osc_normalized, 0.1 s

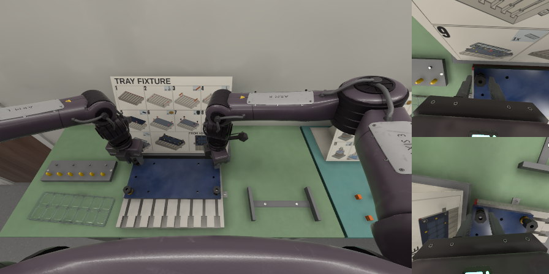R 442 -36 80, 0 0 -100, -97 -24 0, 38. L 442 279 80, -1 0 -100, -6 -100 0, 38. Base. Head 0 54. Camera 130 2 674, 58 0 -81, 0 -100 0

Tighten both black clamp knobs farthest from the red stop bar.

[-0.006, -0.006, 0.056, -0.002, 0.002, 0.027, 0.24, 0.003, -0.001, 0.050, -0.002, -0.013, 0.014, 0.30, 0.000, 0.000, 0.000, 0.000, 0.000]
